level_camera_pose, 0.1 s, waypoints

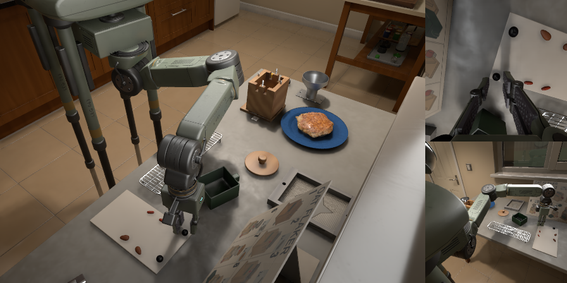R -60 674 434, 0 100 0, -95 0 32, 27. Base. Camera 711, 1 67 74, 100 -1 0
R485669359500600500405500532027 B500500500

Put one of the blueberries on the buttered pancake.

R485671358500600500405500532027
